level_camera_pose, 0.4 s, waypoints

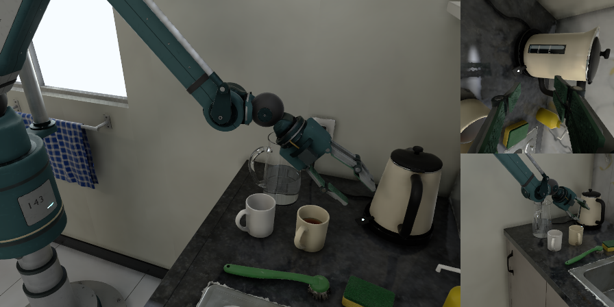R 314 494 705, 75 64 -19, 62 -77 -16, 73. Camera 640, 0 48 88, 100 1 0
R578623426575564481562423484073

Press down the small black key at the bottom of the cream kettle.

R568607424579558480556419485153
